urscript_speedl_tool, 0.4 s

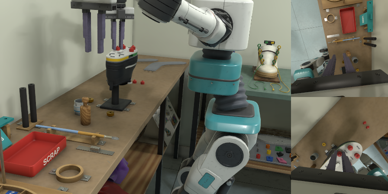R -111 250 1393, 0 100 0, 91 0 41, 20. L -151 188 998, 0 100 0, -96 0 28, 30. Base. Camera 485, 1 32 95, 100 -4 0

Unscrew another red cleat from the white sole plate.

speedl(in_tool([-0.001, 0.001, 0.000, 0.01, 0.00, -2.24]), a=5) # right
rq_move(254) # right
speedl(in_tool([0.000, 0.000, 0.000, 0.00, 0.00, 0.00]), a=5) # left
rq_move(195) # left
set_base([0.000, 0.000, 0.000])
